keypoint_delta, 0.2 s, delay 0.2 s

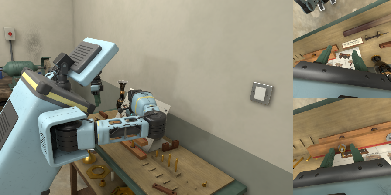R -34 569 1152, 0 100 0, -59 0 81, 47. L -275 486 1345, 13 99 -7, -4 7 100, 62. Base. Camera 1487, 2 30 95, 100 -7 0

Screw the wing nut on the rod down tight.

R500500500503500496498500503 L534519497532498485486497489 B500500500
